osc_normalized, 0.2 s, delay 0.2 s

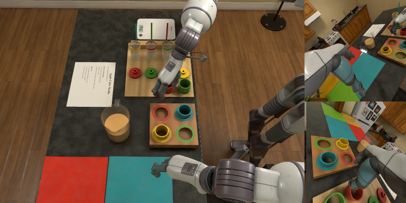R 671 172 94, 2 2 -100, 62 79 2, 68, tips 21 14 153, 30 102 155, 5 102 154. L 598 639 296, 0 -1 -100, -95 32 0, 119, tips 21 14 152, 30 -130 154, 6 -130 154. Base. Camera 661 900 1125, 6 -54 -84, -99 -12 1

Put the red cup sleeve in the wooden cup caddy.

[-0.004, -0.077, 0.000, 0.000, 0.000, 0.000, -0.14, 0.000, 0.000, 0.000, 0.000, 0.000, 0.000, 0.000, 0.000, 0.000, 0.000, 0.000, 0.000, 0.000, 0.000, 0.000, -1.00, 0.000, 0.000, 0.000, 0.000, 0.000, 0.000, 0.000, 0.000, 0.000, 0.000, 0.000, 0.000]
